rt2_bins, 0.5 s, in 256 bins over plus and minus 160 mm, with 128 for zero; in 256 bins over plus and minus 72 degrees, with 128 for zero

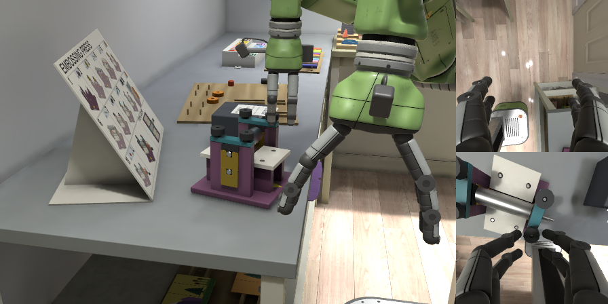R 379 182 935, 0 0 -100, 11 -99 0, 33, tips 19 -24 147, 18 25 147, -18 25 147, -18 -25 147. L 246 629 969, 8 23 -97, 99 -7 7, 126, tips 18 74 147, 18 -74 147, -18 -74 147, -18 74 147. Base. Camera 276 1134 1229, 20 -91 -36, -98 -22 0

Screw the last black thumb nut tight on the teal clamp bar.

0 128 128 127 128 128 128 213 128 128 127 128 128 128 128 123 128 128 134 128 128 128 128 128 128 128 0 128 128 128 128 128 128 128 128 128 128 128 128 128 128 128
